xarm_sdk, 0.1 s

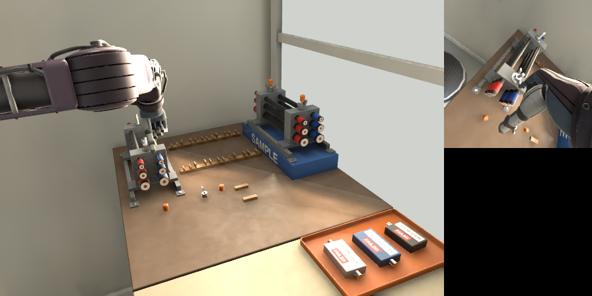R 478 -83 157, -10 -28 -96, 33 90 -29, 56, tips 13 -10 103, 10 79 106, 5 37 63, -9 33 56, -18 33 50. Base. Camera 197 -841 529, 49 75 -44, 82 -57 -7
arm.set_servo_cartesian([477.5, -82.7, 157.1, -162.9, 0.2, 159.7])
arm.set_gripper_position(588)
arm.move_thumb(12.6, -10.4, 103.3)
arm.move_index(10.3, 79.0, 106.3)
arm.move_middle(5.5, 37.0, 62.6)
arm.move_ring(-8.5, 33.4, 55.5)
arm.move_little(-17.7, 33.3, 50.2)
base.move(0.0, 0.0, 0.0)

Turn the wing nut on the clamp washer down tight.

arm.set_servo_cartesian([464.6, -87.5, 157.5, -162.8, 0.2, 159.7])
arm.set_gripper_position(610)
arm.move_thumb(12.6, -10.4, 103.4)
arm.move_index(11.3, 87.0, 103.3)
arm.move_ring(-8.6, 33.4, 55.4)
arm.move_little(-17.5, 33.3, 50.4)
base.move(-0.2, 0.0, 0.0)
